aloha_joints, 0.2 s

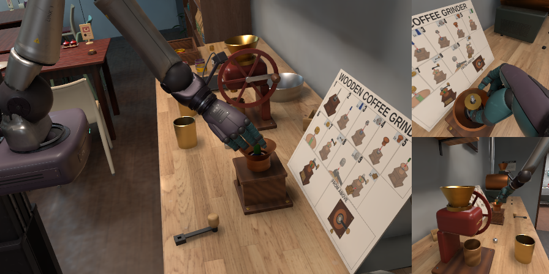R joints 2 30 1 122 58 -30 18, 561 -74 1082, 56 18 -81, 30 -95 0, 29, tips 11 15 125, 15 73 125, 6 43 74, -10 40 66, -21 39 59. Torso joints 834. Base. Camera 388 -912 1555, 6 88 -47, 98 -13 -12
[0.042, 0.531, 0.022, 2.124, 1.018, -0.520, 0.319, 0.30, 0.011, 0.015, 0.125, 0.015, 0.073, 0.125, 0.006, 0.043, 0.074, -0.010, 0.040, 0.066, -0.021, 0.039, 0.059, 0.834, 0.000, 0.000, 0.000]

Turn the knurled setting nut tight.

[0.035, 0.561, 0.015, 2.061, 1.033, -0.490, 0.277, 0.16, 0.017, 0.023, 0.124, 0.015, 0.073, 0.125, 0.006, 0.044, 0.075, -0.010, 0.040, 0.066, -0.021, 0.039, 0.060, 0.833, 0.000, 0.000, 0.000]
